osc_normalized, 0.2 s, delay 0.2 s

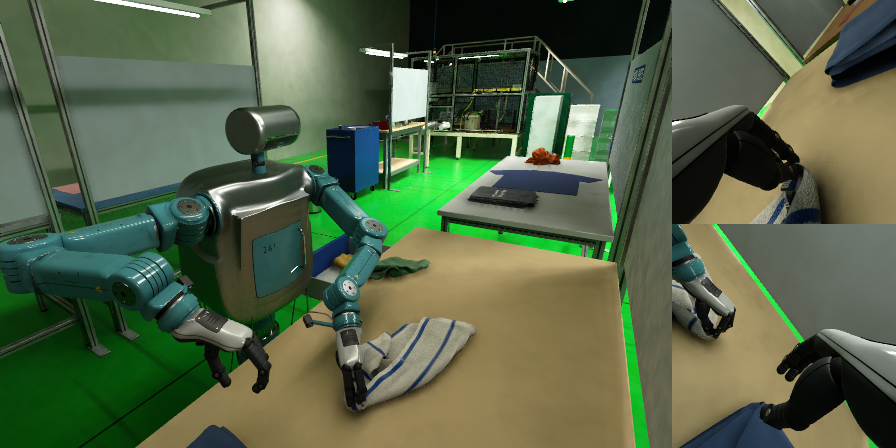R 474 -411 1003, 13 6 -99, 90 42 14, 44, tips 15 17 124, 21 76 125, 4 76 125. L 550 -210 840, 26 -23 -94, -70 63 -34, 0, tips 13 -38 124, 22 -50 125, 2 -48 125. Base. Camera 886 -685 1435, -57 75 -34, 80 60 -3

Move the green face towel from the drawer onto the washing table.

[0.000, 0.000, 0.000, 0.000, 0.000, 0.000, 0.08, 0.000, 0.000, 0.000, 0.000, 0.000, 0.000, 0.000, 0.000, 0.000, 0.000, 0.000, 0.000, 0.000, 0.000, 0.000, 0.03, -0.001, 0.043, -0.001, -0.003, -0.028, -0.004, 0.006, -0.032, -0.011, 0.000, 0.000, 0.000]
